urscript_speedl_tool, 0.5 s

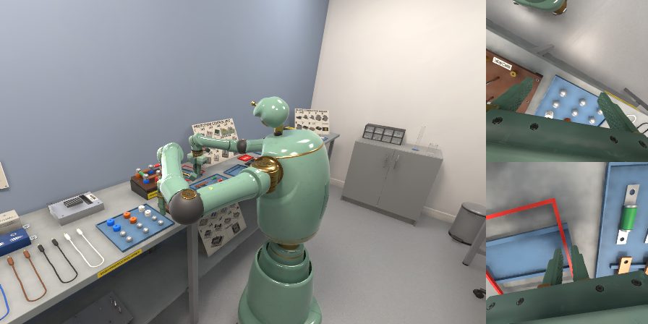R -244 596 1276, 0 100 0, 89 1 -45, 15. L -245 504 779, 0 100 0, -36 0 -93, 110. Base. Camera 627, 2 37 93, 100 -7 0

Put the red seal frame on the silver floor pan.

speedl(in_tool([-0.001, -0.001, 0.011, 0.00, 0.00, 0.00]), a=5) # right
rq_move(255) # right
speedl(in_tool([0.000, 0.000, 0.000, 0.00, 0.00, 0.00]), a=5) # left
rq_move(0) # left
set_base([0.000, 0.000, 0.000])
